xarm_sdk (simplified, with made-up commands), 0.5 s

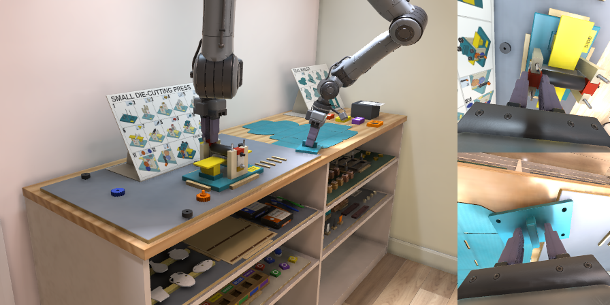R 141 -392 881, 19 14 -97, -32 94 8, 38. L 256 53 970, 0 0 -100, -100 0 0, 22. Base. Camera -578 988 1307, 60 -74 -30, -78 -63 0
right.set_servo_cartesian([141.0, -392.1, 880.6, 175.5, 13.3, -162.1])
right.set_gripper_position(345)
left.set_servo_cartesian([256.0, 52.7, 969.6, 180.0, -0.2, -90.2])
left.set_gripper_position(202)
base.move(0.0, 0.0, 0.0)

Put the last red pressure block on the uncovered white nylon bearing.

right.set_servo_cartesian([141.0, -392.0, 874.6, 175.6, 13.3, -162.1])
right.set_gripper_position(1)
left.set_servo_cartesian([257.5, 52.6, 968.8, 180.0, -0.2, -90.2])
left.set_gripper_position(302)
